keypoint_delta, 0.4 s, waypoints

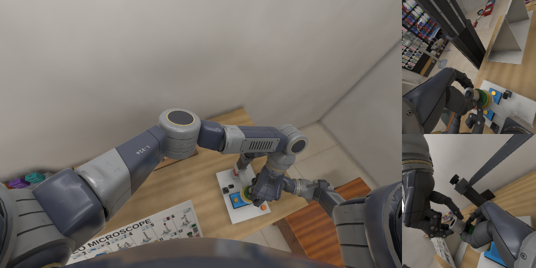R 206 672 149, -89 7 -45, -45 -3 89, 10, tips 14 27 124, 16 62 125, 7 43 70, -10 41 62, -21 39 57. L 186 638 136, -1 100 6, 32 -6 95, 27, tips 14 -24 124, 24 -64 125, 7 -67 125, -10 -43 56, -22 -42 51. Base. Head 0 60. Camera 853, 0 87 49, 100 0 0

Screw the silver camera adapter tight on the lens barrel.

R493502497497499508506500489t501507499i500497500m500500500r500500499l500500500 L504499500508501481498499521t496473491i498512497m499517493r500500500l501501500 B500500500 E500500
